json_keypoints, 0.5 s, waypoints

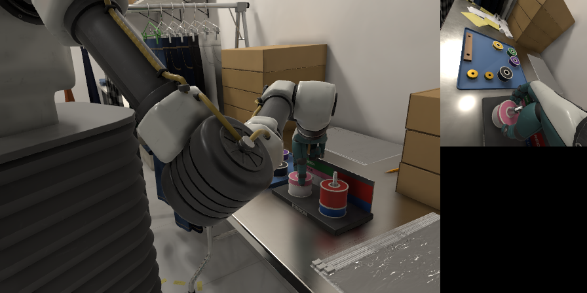R 422 -359 65, 0 0 -100, 91 42 0, 50, tips 15 10 125, 24 76 126, 7 76 125, -10 42 60, -21 41 54. Base. Camera -223 -610 384, 75 57 -34, 59 -81 -6
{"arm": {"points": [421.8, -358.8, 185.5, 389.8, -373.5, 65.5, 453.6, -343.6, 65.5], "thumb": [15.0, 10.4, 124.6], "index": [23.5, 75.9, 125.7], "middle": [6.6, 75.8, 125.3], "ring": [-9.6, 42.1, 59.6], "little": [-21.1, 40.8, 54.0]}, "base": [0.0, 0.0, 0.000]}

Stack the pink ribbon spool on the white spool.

{"arm": {"points": [422.2, -358.9, 184.6, 384.0, -376.6, 64.6, 460.3, -340.9, 64.7], "thumb": [15.1, 2.5, 124.6], "index": [23.7, 84.6, 125.8], "middle": [6.6, 84.7, 125.4], "ring": [-9.6, 41.6, 61.1], "little": [-20.9, 40.3, 55.1]}, "base": [0.1, 0.0, 0.000]}
